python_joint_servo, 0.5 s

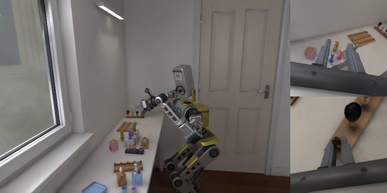R joints 67 109 -80 98 -49 49 -57, 373 -515 30, 58 33 -74, 49 -87 0, 11. L joints 77 68 -32 103 -68 69 -12, 470 247 334, 59 -72 -36, -77 -64 0, 32. Torso joints 217. Base. Camera 583 1533 678, -12 -97 -21, -99 13 -3
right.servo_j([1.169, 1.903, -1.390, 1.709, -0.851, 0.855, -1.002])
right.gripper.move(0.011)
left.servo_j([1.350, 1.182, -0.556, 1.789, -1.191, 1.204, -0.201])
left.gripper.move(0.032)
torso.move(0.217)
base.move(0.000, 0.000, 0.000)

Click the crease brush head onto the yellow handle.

right.servo_j([1.169, 1.918, -1.329, 1.748, -0.886, 0.886, -0.927])
right.gripper.move(0.000)
left.servo_j([1.352, 1.181, -0.557, 1.789, -1.191, 1.205, -0.201])
